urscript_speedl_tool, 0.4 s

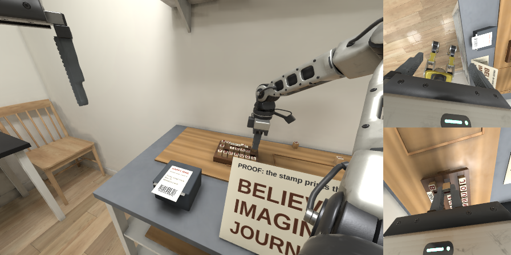R 259 304 473, 0 100 0, -38 0 -93, 17. L -191 39 141, 0 100 0, 78 0 62, 110. Base. Camera 395, 0 43 90, 100 0 0

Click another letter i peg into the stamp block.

speedl(in_tool([0.000, 0.000, 0.052, 0.00, 0.00, 0.00]), a=5) # right
rq_move(234) # right
speedl(in_tool([0.000, 0.000, 0.000, 0.00, 0.00, 0.00]), a=5) # left
rq_move(0) # left
set_base([0.000, 0.000, 0.000])
